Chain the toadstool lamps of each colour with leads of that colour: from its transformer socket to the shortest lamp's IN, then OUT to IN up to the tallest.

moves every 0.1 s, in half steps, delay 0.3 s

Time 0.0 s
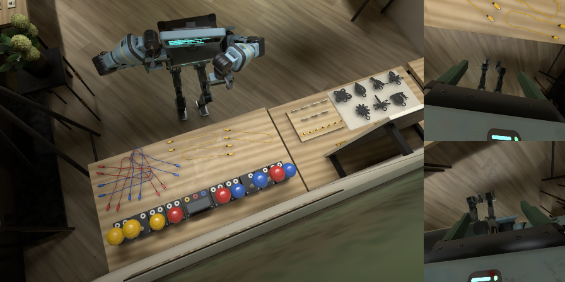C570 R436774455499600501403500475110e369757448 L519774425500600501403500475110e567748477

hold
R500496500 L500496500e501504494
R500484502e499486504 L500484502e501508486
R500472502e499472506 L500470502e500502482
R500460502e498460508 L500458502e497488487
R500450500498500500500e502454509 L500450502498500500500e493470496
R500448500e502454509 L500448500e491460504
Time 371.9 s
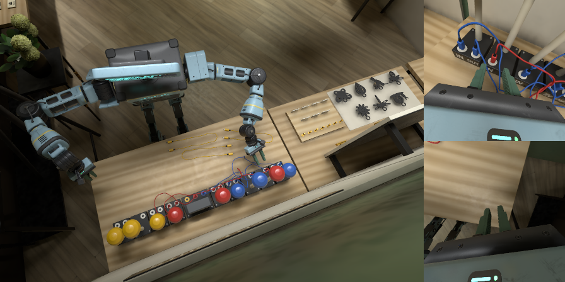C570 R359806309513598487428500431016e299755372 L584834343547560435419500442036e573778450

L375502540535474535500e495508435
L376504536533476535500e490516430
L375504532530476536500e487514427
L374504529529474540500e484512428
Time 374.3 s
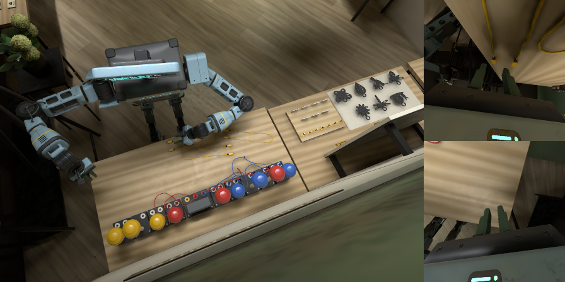C570 R359806308513598487428500431016e299755372 L455842377427568499501500400036e559806423

hold
L484506500500498500496
L467512500
L463516499500498500500
L469518499e483516484
L475524502502498500500e484514488
L479526501
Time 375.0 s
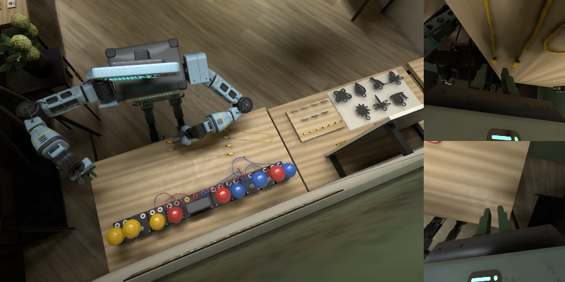C570 R359806308513598487428500431016e299755372 L452844377427568499502500400032e557808421

L485524501500500500500
L490518500
L496512499
L500508500
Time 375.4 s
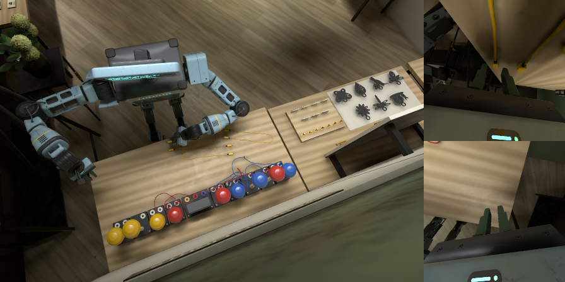C570 R359806308513598487428500431016e299755372 L446849377427568498503501400032e553812418

hold
hold
L502502499
L505500497500500500468
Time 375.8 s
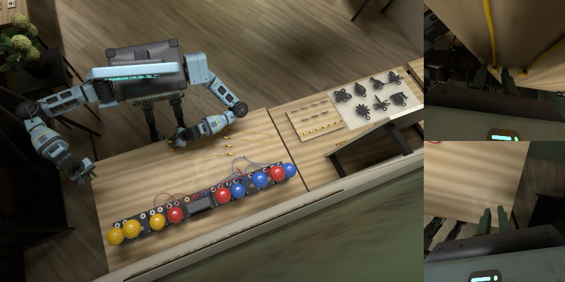C570 R359806308513598487428500431016e299755372 L444851377427568498503500400032e551814418

hold
L502498499
hold
L500498500
L500488500500502498500
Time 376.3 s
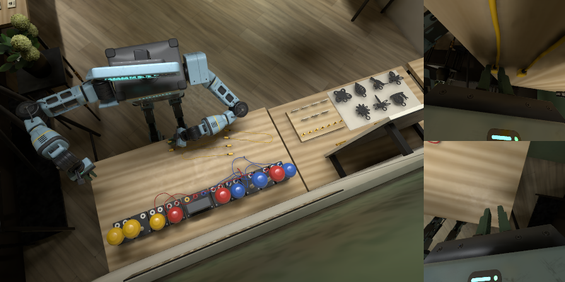C570 R359806308513598487428500431016e299755372 L445851377426568498503500400014e552813418

L500474498499504494500
L503456488500512484500
L508442475498520473500
L516446452496528464500
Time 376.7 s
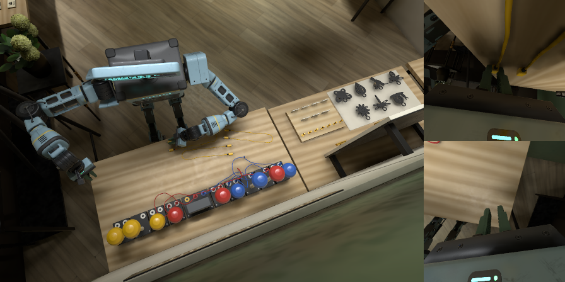C570 R359806308513598487428500431016e299755372 L445850377427568499502500400013e552813417

L522458435497530460500
L524470426495530460500
L527480422489532460500e451436420
L527484420487532462500
